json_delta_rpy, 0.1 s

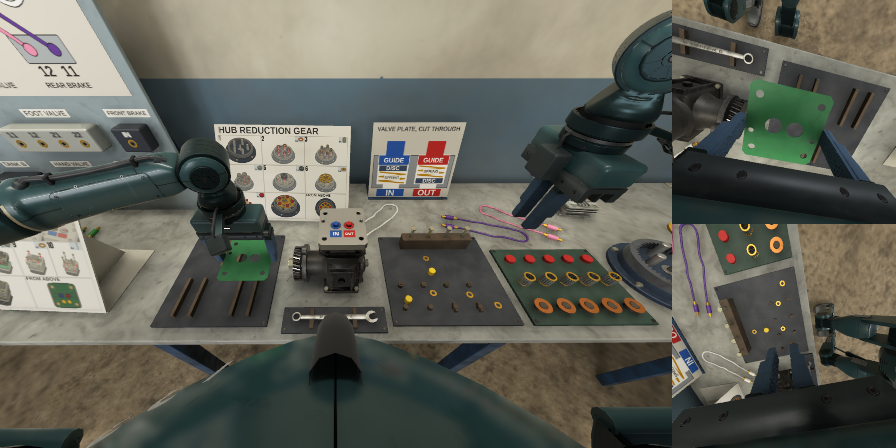R 367 -305 1079, 0 0 -100, -100 0 0, 17. L 387 183 948, 0 0 -100, -1 100 0, 99. Base. Head 0 46. Camera 110 0 1325, 70 0 -72, 0 -100 0

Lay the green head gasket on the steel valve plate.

{"left": {"position": {"x": 3.4, "y": -12.9, "z": 17.5}, "grip": 0.87}}
